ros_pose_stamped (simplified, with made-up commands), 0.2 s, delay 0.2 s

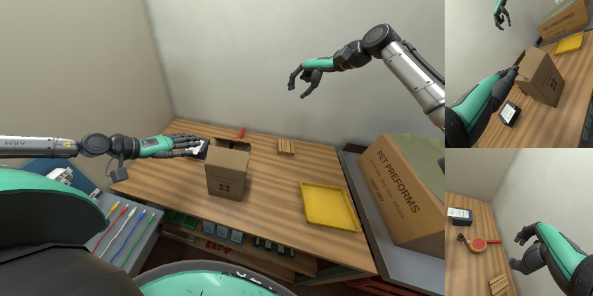R 674 -71 422, 15 19 -97, 61 75 24, 38, tips 15 20 124, 24 73 126, 6 73 125, -10 40 66, -21 39 59. L 342 275 263, 25 -16 -95, -77 56 -30, 29, tips 55 -104 74, 26 -143 98, 4 -153 102, -17 -145 97, -40 -123 85. Base. Head 18 44. Camera 79 26 649, 68 22 -70, 31 -95 0
right_pose: {position: {x: 0.6744, y: -0.0707, z: 0.4216}, orientation: {x: 0.334, y: 0.935, z: 0.117, w: 0.038}}
right_gripper: {position: 0.0378}
right_thumb: {thumb_x: 0.0147, thumb_y: 0.0203, thumb_z: 0.1241}
right_index: {index_x: 0.0238, index_y: 0.0729, index_z: 0.1256}
right_middle: {middle_x: 0.0061, middle_y: 0.0734, middle_z: 0.1254}
right_ring: {ring_x: -0.0096, ring_y: 0.0405, ring_z: 0.0659}
right_little: {little_x: -0.0211, little_y: 0.0395, little_z: 0.0591}
left_pose: {position: {x: 0.3420, y: 0.2755, z: 0.2631}, orientation: {x: -0.448, y: 0.881, z: -0.130, w: 0.075}}
left_gripper: {position: 0.0293}
left_thumb: {thumb_x: 0.0553, thumb_y: -0.1038, thumb_z: 0.0741}
left_index: {index_x: 0.0263, index_y: -0.1428, index_z: 0.0982}
left_middle: {middle_x: 0.0042, middle_y: -0.1534, middle_z: 0.1018}
left_ring: {ring_x: -0.0174, ring_y: -0.1453, ring_z: 0.0971}
left_little: {little_x: -0.0401, little_y: -0.1232, little_z: 0.0851}
base: {forward: 0.0000, left: 0.0000, turn_left: 0.000}
head: {pan: 0.314, tilt: 0.769}

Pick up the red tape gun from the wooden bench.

right_pose: {position: {x: 0.6744, y: -0.0708, z: 0.4215}, orientation: {x: 0.334, y: 0.934, z: 0.117, w: 0.039}}
right_gripper: {position: 0.0383}
right_thumb: {thumb_x: 0.0143, thumb_y: 0.0195, thumb_z: 0.1245}
right_index: {index_x: 0.0240, index_y: 0.0725, index_z: 0.1248}
right_ring: {ring_x: -0.0096, ring_y: 0.0405, ring_z: 0.0661}
right_little: {little_x: -0.0209, little_y: 0.0395, little_z: 0.0591}
left_pose: {position: {x: 0.3421, y: 0.2753, z: 0.2632}, orientation: {x: -0.448, y: 0.881, z: -0.130, w: 0.075}}
left_gripper: {position: 0.0291}
left_thumb: {thumb_x: 0.0552, thumb_y: -0.1032, thumb_z: 0.0749}
left_index: {index_x: 0.0264, index_y: -0.1438, index_z: 0.0961}
left_middle: {middle_x: 0.0041, middle_y: -0.1535, middle_z: 0.1010}
left_ring: {ring_x: -0.0175, ring_y: -0.1451, ring_z: 0.0973}
base: {forward: -0.0028, left: -0.0059, turn_left: 0.072}
